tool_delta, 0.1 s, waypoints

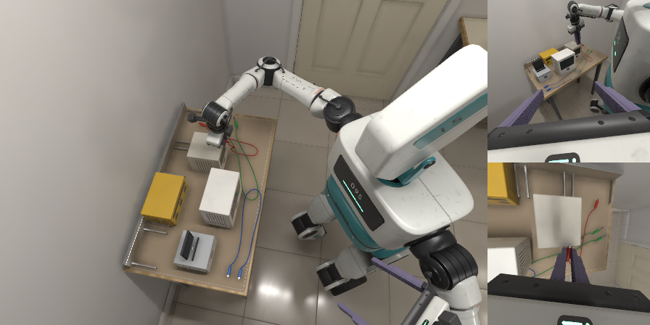R -123 964 619, -1 97 26, 33 -24 91, 11. L 248 782 79, -58 55 60, 70 -4 71, 128. Camera 1142, -4 88 47, 100 4 0

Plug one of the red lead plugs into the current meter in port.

R525428488507502497489 L500500500500500500500
